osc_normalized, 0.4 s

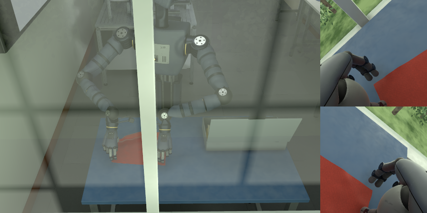R 586 -112 41, -3 -1 -100, 98 18 -3, 46, tips 15 16 124, 24 77 125, 6 77 125, -10 40 66, -22 39 60. L 538 132 41, -3 0 -100, -98 -22 3, 46, tips 15 -16 124, 24 -77 125, 6 -77 125, -10 -41 66, -21 -39 59. Base. Camera 1681 477 1272, -76 -23 -60, -28 96 -2

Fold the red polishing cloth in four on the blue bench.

[0.015, -0.001, -0.112, 0.000, 0.000, 0.000, 0.05, 0.000, 0.000, 0.000, 0.000, 0.000, 0.000, 0.000, 0.000, 0.000, 0.000, 0.000, 0.000, 0.000, 0.000, 0.000, 0.013, 0.004, -0.110, 0.000, 0.000, 0.000, 0.05, 0.000, 0.000, 0.000, 0.000, 0.000, 0.000, 0.000, 0.000, 0.000, 0.000, 0.000, 0.000, 0.000, 0.000, 0.000, 0.000, 0.000, 0.000]
